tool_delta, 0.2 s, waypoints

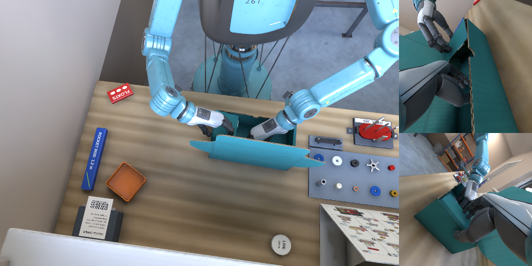R 57 888 312, 27 93 -25, 95 -30 -10, 49, tips 15 18 124, 22 85 126, 4 77 125. L 197 950 291, 0 96 -27, 96 8 27, 24, tips 17 -30 124, 21 -68 125, 4 -68 125. Base. Camera 969, 0 94 33, 100 0 0

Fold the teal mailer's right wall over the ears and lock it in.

R503495514518497499481t500507499i499496499m500500500 L504503509500501500506t505506501i500499500m500499500 B500500500
